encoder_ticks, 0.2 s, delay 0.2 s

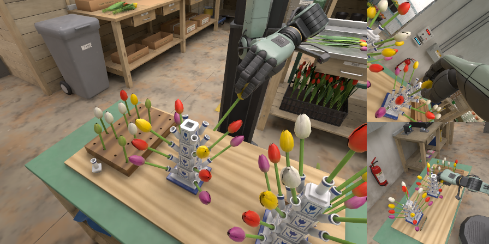R joints -34 -2 130 -58 -86 28, 536 70 1137, 36 -44 -83, 85 -22 48, 20, tips 20 36 148, 31 74 150, 8 75 150, -13 50 71. Torso joints 785. Camera 1029 113 1431, -68 -32 -66, -41 91 -2
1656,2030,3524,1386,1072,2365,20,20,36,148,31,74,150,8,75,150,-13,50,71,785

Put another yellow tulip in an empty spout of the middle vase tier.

1672,2037,3491,1382,1101,2376,5,20,39,148,30,72,149,8,74,149,-13,50,72,785
